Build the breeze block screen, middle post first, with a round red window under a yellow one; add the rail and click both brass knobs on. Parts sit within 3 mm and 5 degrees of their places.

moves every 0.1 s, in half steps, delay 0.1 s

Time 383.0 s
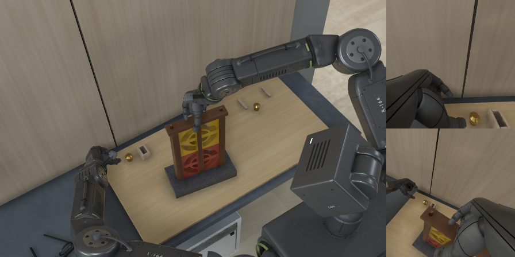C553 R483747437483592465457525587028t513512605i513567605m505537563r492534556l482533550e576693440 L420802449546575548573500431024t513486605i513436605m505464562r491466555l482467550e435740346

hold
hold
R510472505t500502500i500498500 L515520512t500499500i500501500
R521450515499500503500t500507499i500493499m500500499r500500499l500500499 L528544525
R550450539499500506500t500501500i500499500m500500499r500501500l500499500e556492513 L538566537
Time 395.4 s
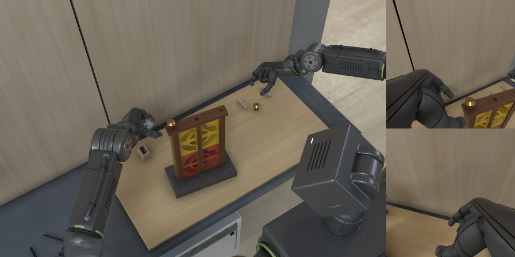C553 R533784496446574461448508585024t513515604i513565605m505537563r492534556l482533550e631736453 L461738427557578527541502409022t512485604i513436606m506464562r492466555l482467549e437716320

R561598582500500522500
R548594567499500520500
R526588540500502514500
R508568516501502509500e470564498
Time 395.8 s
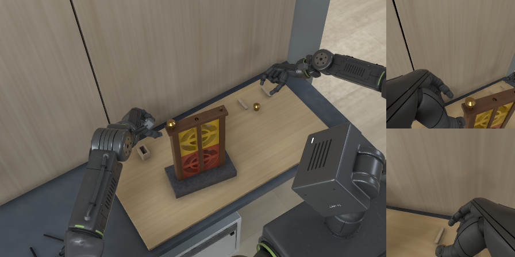C553 R543800510438567459447502585024t513515604i513565605m505537563r492534556l482533550e629752452 L461738427557578527541502409022t512485604i513436606m505464562r492466555l482467549e437717320

R499540503e480540499
Re491524497 L502498496
R498502497500500500500
hold
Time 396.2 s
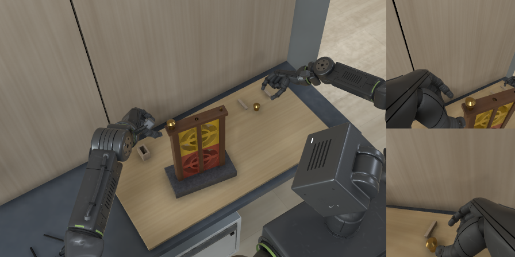C553 R544809512435564460448500585024t513515604i513565605m505537563r492534556l482533550e626760452 L461738427557578527541502409022t512485604i513436606m505464562r492466555l482467549e437717320

hold
hold
hold
R499496498 L499500498
R497496499 L498500497
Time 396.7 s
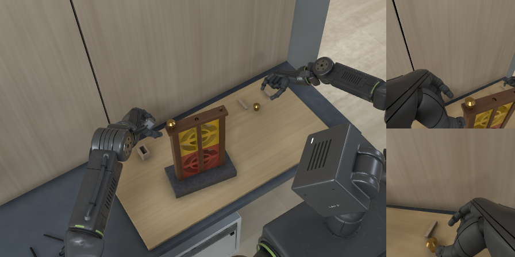C553 R544809512435564460448500585024t513515604i513565605m505537563r492534556l482533550e626761452 L461738427557578527541502409022t512485604i513436606m505464562r492466555l482467549e437717320

hold
R499498498
hold
hold
R489512490t500502500i500499500r500500499
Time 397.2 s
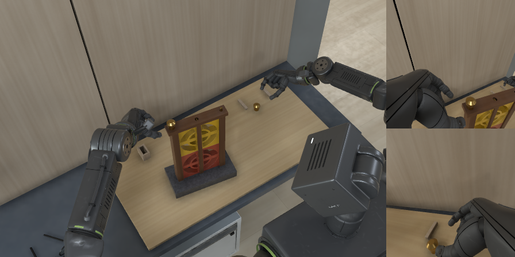C553 R544809512435564460448500585024t513515604i513565605m505537563r492534556l482533550e626761452 L461738427557578527541502409022t512485604i513436606m505464562r492466555l482467549e437717319

R476526482t500507499i500494499m500500498r500500498l500500499
R466538477t500502500i500499500m500500499r500500499
R463540476t500501500i500499500
R466538477t500503501i500497501m500500501r500500501
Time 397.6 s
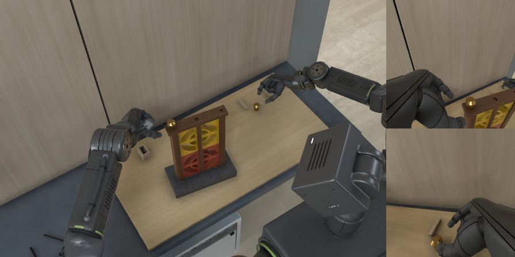C553 R541812511435564460448500585018t513519604i513561605m505537562r492534555l482533550e624763452 L461738427557578527541502409022t512485604i513436606m505464562r492466555l482467549e437717319

R472530480l500500501
R482520488t500504500i500496500
Rt500506500i500495500
R498502497i500495500
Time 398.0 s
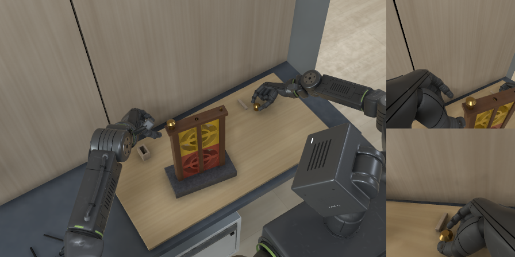C553 R535818507435564460448500585014t513521605i513559605m505537562r492534556l482533550e621766451 L461738427557578527541502409022t512485604i513436606m505464562r492466555l482467549e437717319

Rt500505500i500495500
Rt500503499i500497499
Rt500507498i501493498m500500499r500500498l501500498
Rt501512496i502488496m500500497
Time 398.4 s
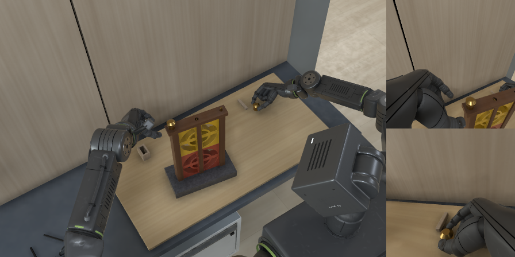C553 R535819507435564460448500585010t513524605i513556606m505537562r492534556l482533550e621766451 L461738427557578527541502409022t512485604i513436606m505464562r492466555l482467549e437717319

Rr500500497l501500498
Rt501512496i501487496m500500497l501500498
Ri501488497m500500497r500500498
R503498498r500500498l500500498
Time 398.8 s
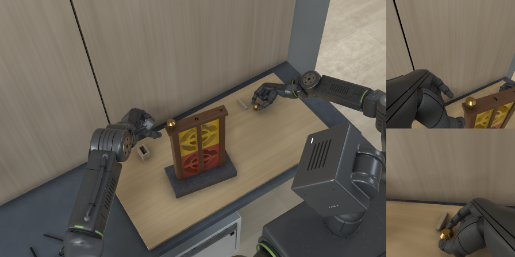C553 R535819507435564460448500585009t513525604i513555605m505537559r492534553l483533548e621766451 L461738427557578527541502409022t512485604i513436606m505464562r492466555l482467549e437717319

Rm500500497r500500498l500500498
hold
Rm500500498r500500498l500500498
Rm500500498r500500498
hold
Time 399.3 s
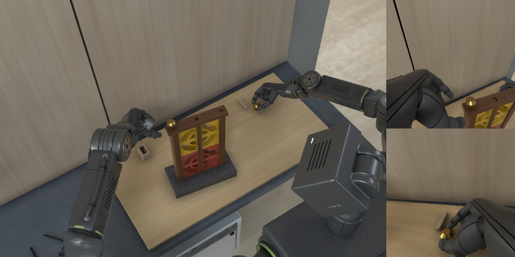C553 R535819507435564460448500585009t513525604i513555605m505537555r492533550l482533545e621766451 L461738427557578527541502409022t512485604i513436606m505464562r492466555l482467549e437717319

hold
R501468497m500501499r500501499l500501499
R497436492
R489404479
R478388459
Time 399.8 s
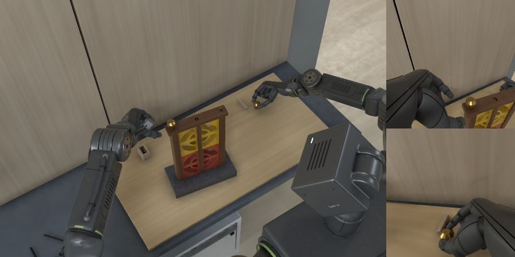C553 R535817507435564460448500585009t513525604i513555605m505537553r492534548l482533544e623764452 L461738427557578527541502409022t512485604i513436606m505464562r492466555l482467549e437717319

R471380445r499501499l500501499
R466378436
R464378433
R461378430e512418504
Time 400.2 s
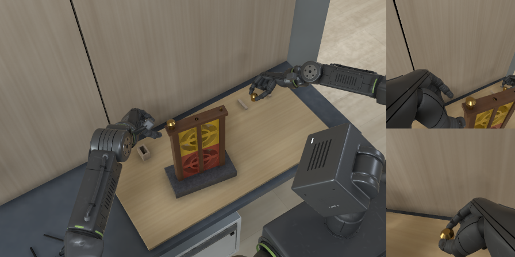C553 R531796500435565460448500585009t513525604i513555605m505538553r491535547l482535543e629752452 L461738427557578527541502409022t512485604i513436606m505464562r492466555l482467549e437717319

R463378429e508418502 Le501494502
R462378427e504424499
R461384425e497430499
R458386420e490434499
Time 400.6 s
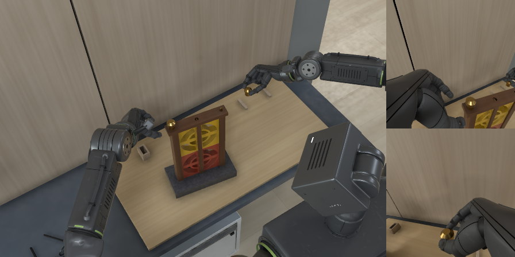C553 R524776488435564460448500585009t513525604i513555605m505538553r491535547l482535543e632738453 L461738427557578527541502409022t512485604i513436606m505464562r492466555l482467549e437716319

R454392415e486440500
R452398412e477442501
R449402407e471444502
R447408403e463444502
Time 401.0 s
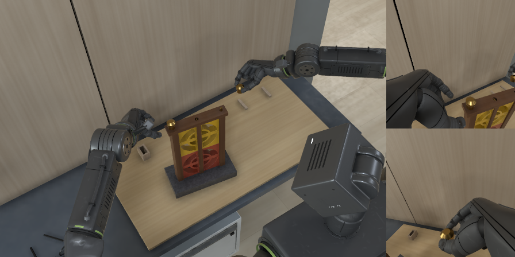C553 R517758475435565460448500585009t513525604i513555605m505538553r491535547l482535543e630727452 L461738427557578527541502409022t512485604i513436606m505464562r492466555l482467549e437716319

R446414402e456444502
R448426405
R456460419
R468496437
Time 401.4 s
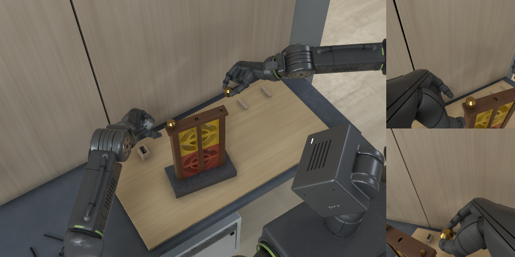C553 R507743459435565460448500585009t513525604i513555605m505538553r491535547l482535543e624718452 L461738427557578527541502409022t512485604i513436606m505464562r492466555l482467549e437716319

R483514463
hold
hold
hold
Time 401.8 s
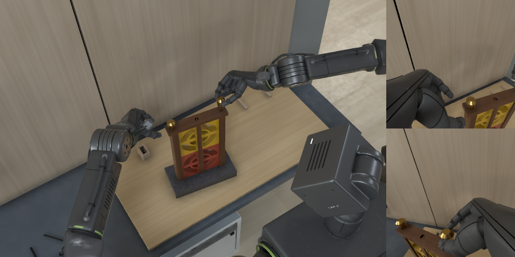C553 R503743451435564460448500585009t513525604i513555605m505538553r491535547l482535543e620716453 L460738427557578527541502409022t512485604i513436606m505464562r492466555l482467549e437716319

hold
hold
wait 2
R503500501t500511497i502487496r500501500
hold
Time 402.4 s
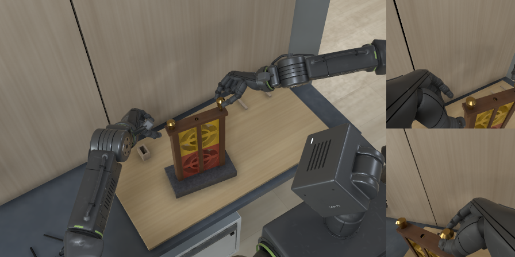C553 R503743451435564460448500585009t513525604i513555605m505538553r491535547l482535543e620716453 L460738427557578527541502409022t512485604i513436606m505464562r492466555l482467549e437716319

hold
hold
R504502495497500499500
R505506492496500501500
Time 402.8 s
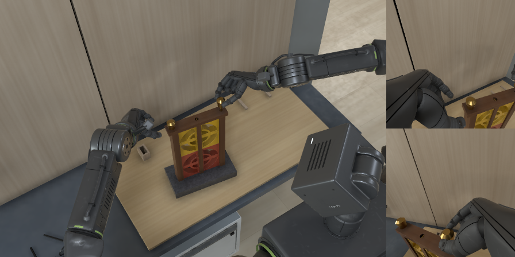C553 R503743451435564460448500585009t512525604i513555605m505538553r491536547l482535543e620716453 L460738427557578527541502409022t512485604i513436606m505464562r492466555l482467549e437716319

R505510492
R504512495t501509498i501491498
R502516496t500503499i500497499
R502516499t500499500i500501500
